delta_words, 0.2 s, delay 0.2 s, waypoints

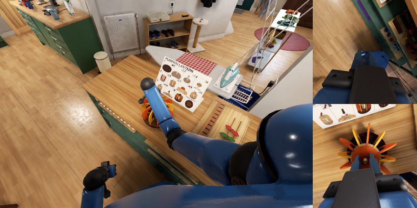R 8 697 554, 25 94 25, 71 0 -70, 29. L -252 792 153, -5 93 37, 99 0 13, 22. Base. Camera 1741, 0 80 60, 100 0 0

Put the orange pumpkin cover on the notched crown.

R down 1 tipnear 1 open 25 L right 0 tipaway 0 B500500501
